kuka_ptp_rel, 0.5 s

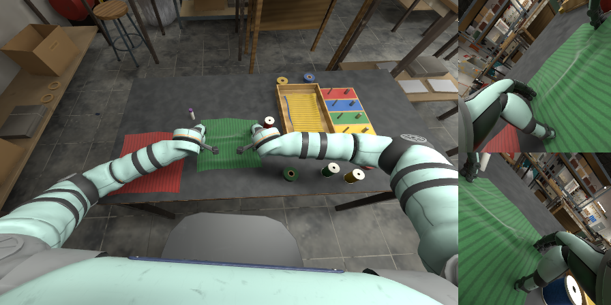R joints 60 39 -79 107 41 -89 116, 481 -71 15, 7 1 -100, 100 5 7, 66, tips 12 0 105, 18 79 105, 3 79 105. L joints 34 37 -50 112 34 -95 96, 470 129 15, 7 0 -100, -100 -5 -7, 67, tips 13 1 105, 18 -79 105, 4 -78 105. Torso joints 221. Base. Camera 139 4 583, 45 3 -89, 5 -100 -1

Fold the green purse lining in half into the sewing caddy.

R: PTP_REL {A1 0.88, A2 -0.31, A3 -0.13, A4 -1.97, A5 0.21, A6 1.88, A7 -1.16}
R: GRIP(55.6)
R: SET_thumb({thumb_x 0.6, thumb_y -0.2, thumb_z 0.1})
L: PTP_REL {A1 1.58, A2 -0.17, A3 0.01, A4 -2.46, A5 0.29, A6 1.85, A7 -0.98}
L: GRIP(54.4)
L: SET_thumb({thumb_x -0.2, thumb_y -1.6, thumb_z -0.8})
